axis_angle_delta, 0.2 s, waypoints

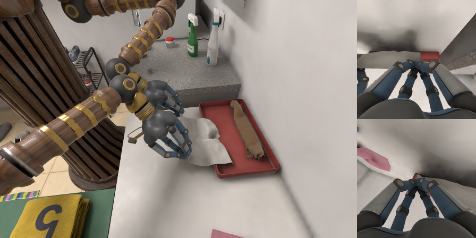R 728 -166 924, 66 -10 -75, 28 95 12, 5, tips 0 -10 180, 10 0 182, -2 15 180, -8 2 180. L 641 19 924, 65 24 -73, -74 44 -51, 0, tips 0 6 178, 9 -4 180, -6 -9 183, -14 2 181. Base. Camera 834 -444 1419, -26 62 -74, 94 33 -5

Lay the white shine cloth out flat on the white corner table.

right position: -1.2 -0.5 -1.6; rotation: 0.47 -0.88 -0.11 1.7; gripper: 0.0; thumb: 0.0 2.3 -1.5; index: -3.5 0.0 -2.4; middle: 0.1 -3.4 -2.3; ring: 3.1 -0.2 -2.3
left position: -1.2 -0.5 -1.6; rotation: -0.23 -0.81 -0.54 0.6; thumb: 0.0 -1.9 -1.3; index: -3.4 0.3 -2.5; middle: 0.6 3.8 -2.5; ring: 3.4 -0.3 -2.4
base: 0.0 0.0 0.0
